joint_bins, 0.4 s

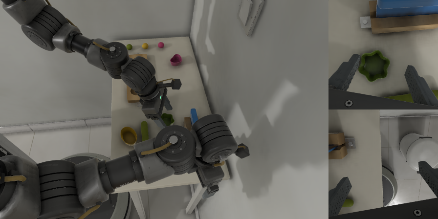R joints 14 0 -3 86 5 -99 -2, 499 -250 101, 0 0 -100, 0 -100 0, 110. L joints 16 -1 -45 77 -10 -65 27, 485 -28 63, 35 -20 -91, -49 -87 0, 74. Torso joints 945. Base. Camera 336 -405 691, 20 54 -82, 95 -32 2

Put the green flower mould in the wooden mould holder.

128 128 128 128 128 128 128 255 130 128 124 105 132 150 124 172 128 128 128 128
